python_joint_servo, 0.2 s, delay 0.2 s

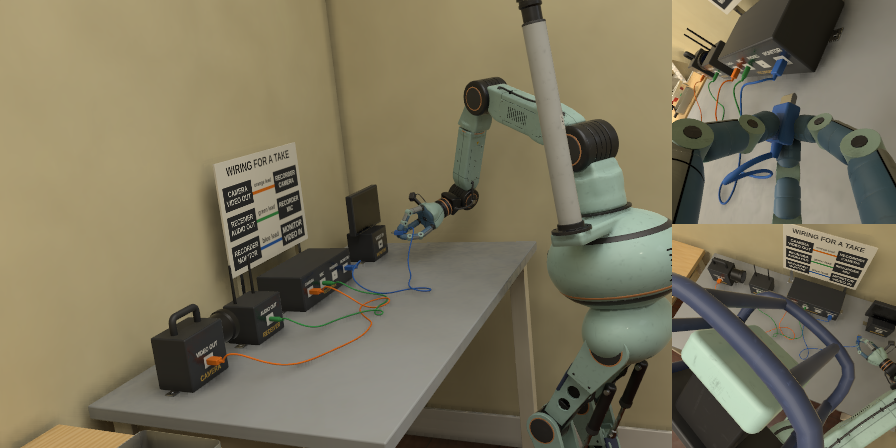R joints 13 55 96 86 77 11, 531 111 107, 24 93 -27, 11 -30 -95, 8, tips 0 -12 143, 6 10 147, -8 9 147. Torso joints 280. Base. Camera -947 1654 587, 74 -64 -20, -67 -73 -12
arm.servo_j([0.235, 0.969, 1.675, 1.500, 1.340, 0.197])
arm.gripper.move(0.008)
arm.move_thumb(0.000, -0.012, 0.143)
arm.move_index(0.006, 0.010, 0.147)
arm.move_middle(-0.008, 0.009, 0.147)
torso.move(0.280)
base.move(0.000, 0.000, 0.000)

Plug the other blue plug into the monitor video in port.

arm.servo_j([0.321, 1.034, 1.488, 1.489, 1.333, 0.472])
arm.gripper.move(0.000)
arm.move_thumb(0.000, 0.009, 0.130)
arm.move_index(-0.002, -0.010, 0.138)
arm.move_middle(0.000, -0.010, 0.138)
